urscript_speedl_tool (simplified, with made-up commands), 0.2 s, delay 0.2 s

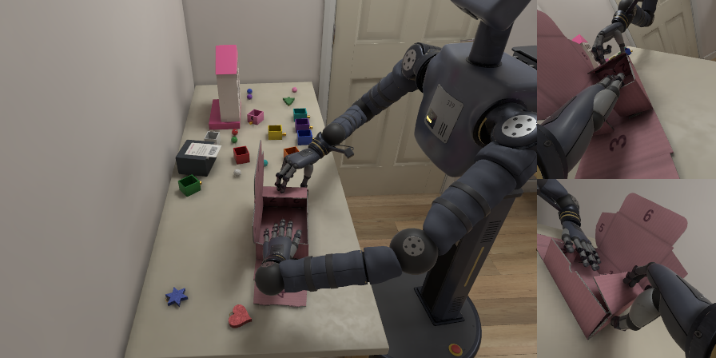R 55 769 930, -35 87 -35, -75 -49 -44, 67, tips 15 3 124, 23 85 125, 6 86 125, -10 40 66, -21 39 60. L 43 848 721, 18 91 38, 1 39 -92, 28, tips 51 -105 74, 26 -143 97, 4 -154 102, -17 -142 101, -40 -122 86. Base. Camera 849, -1 62 79, 100 2 0

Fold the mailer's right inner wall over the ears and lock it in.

right: speedl(in_tool([0.012, -0.002, 0.017, 0.16, 0.24, -0.66]), a=5)
right: rq_move(228)
right: set_thumb([-0.002, 0.005, 0.003])
right: set_index([0.000, -0.013, 0.000])
right: set_middle([0.000, -0.008, -0.002])
right: set_ring([0.000, 0.000, -0.014])
right: set_little([0.004, 0.004, -0.014])
left: speedl(in_tool([0.000, 0.000, 0.000, 0.00, 0.00, 0.00]), a=5)
left: rq_move(178)
left: set_thumb([0.000, -0.001, -0.006])
left: set_index([0.000, 0.000, 0.000])
left: set_middle([0.000, 0.000, 0.000])
left: set_ring([0.000, 0.000, 0.000])
left: set_little([0.000, 0.000, 0.000])
set_base([0.000, 0.000, 0.00])
